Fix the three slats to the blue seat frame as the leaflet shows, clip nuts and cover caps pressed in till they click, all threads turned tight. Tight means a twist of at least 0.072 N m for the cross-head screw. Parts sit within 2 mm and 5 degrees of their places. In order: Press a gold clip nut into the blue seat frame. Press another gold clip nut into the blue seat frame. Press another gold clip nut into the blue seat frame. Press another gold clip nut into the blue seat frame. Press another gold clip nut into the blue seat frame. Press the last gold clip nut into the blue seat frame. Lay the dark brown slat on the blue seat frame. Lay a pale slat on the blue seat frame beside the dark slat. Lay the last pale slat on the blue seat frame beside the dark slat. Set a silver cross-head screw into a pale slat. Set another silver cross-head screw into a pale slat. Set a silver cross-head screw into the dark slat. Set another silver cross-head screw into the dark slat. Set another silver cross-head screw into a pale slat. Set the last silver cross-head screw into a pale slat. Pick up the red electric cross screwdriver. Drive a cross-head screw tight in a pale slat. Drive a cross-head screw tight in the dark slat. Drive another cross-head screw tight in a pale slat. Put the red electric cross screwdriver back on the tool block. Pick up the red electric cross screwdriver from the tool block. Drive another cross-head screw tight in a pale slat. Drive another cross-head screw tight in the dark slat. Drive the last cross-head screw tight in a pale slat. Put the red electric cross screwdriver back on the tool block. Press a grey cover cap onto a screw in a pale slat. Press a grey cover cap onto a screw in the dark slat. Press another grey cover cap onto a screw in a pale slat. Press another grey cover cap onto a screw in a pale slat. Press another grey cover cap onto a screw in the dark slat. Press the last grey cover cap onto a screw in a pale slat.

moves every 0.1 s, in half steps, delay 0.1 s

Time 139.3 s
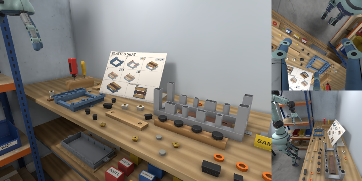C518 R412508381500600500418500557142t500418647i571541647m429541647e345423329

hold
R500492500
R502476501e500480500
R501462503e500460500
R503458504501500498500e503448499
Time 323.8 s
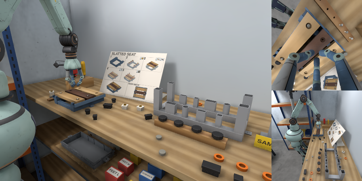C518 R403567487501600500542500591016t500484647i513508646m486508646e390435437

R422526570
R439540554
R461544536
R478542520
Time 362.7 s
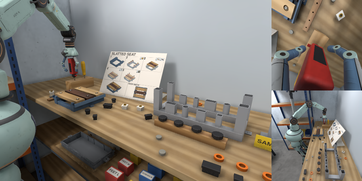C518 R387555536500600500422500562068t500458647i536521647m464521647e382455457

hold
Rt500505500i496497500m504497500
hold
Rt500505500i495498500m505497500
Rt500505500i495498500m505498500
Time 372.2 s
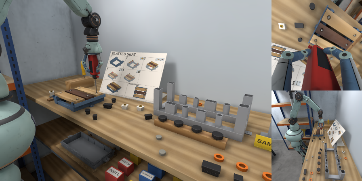C518 R442544472497600503423496564040t500475644i526515645m475516645e402426417

R500504500500502500500
hold
hold
R498504499
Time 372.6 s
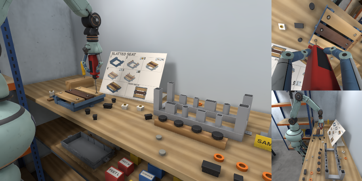C518 R442544472497600503424496565040t500475644i526515645m475516645e402426417

R498504499498502499500
hold
R500504500500502500500
hold
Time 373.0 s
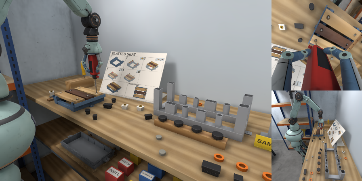C518 R442544472498600502424497565040t500475644i526515645m475516645e402426417

hold
hold
R500504500499502502500
hold
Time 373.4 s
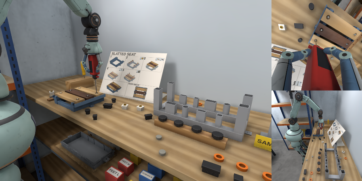C518 R442544472497600503425496566040t500475644i526515645m475516645e402426417

R500504500500502500500
hold
hold
R498504499500502500500
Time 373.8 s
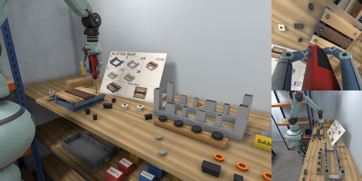C518 R442544473497600503425496566040t500475644i526514645m475516645e402427418

R500498500500500500500
hold
hold
hold
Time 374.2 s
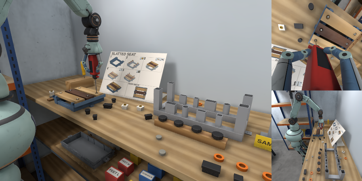C518 R442544473497600503425496566040t500475644i526514645m476516645e402427417

hold
R500500500500498500500
R500500500500486500500i450474454m547470454
R500500500500476500500
R500500500500482500500
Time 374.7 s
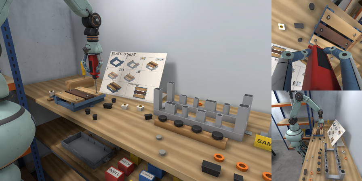C518 R442544473497600502421496561040t500475644i525515645m475515645e402427418

hold
hold
R500496500
R500494500
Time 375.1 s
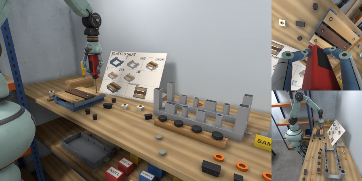C518 R442544473497600502417496556040t500475644i525515645m475515645e402427418

R500488500
R498484499
R494480490
R486482479500504500500
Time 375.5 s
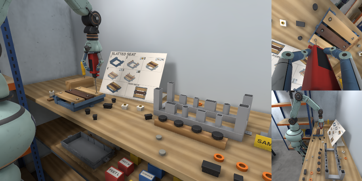C518 R441542472497600502418496556040t500475644i525515645m475515645e402426417

R471486460500508500500
R459490448500510500500
R462492452500508500500
R472494463500506500500
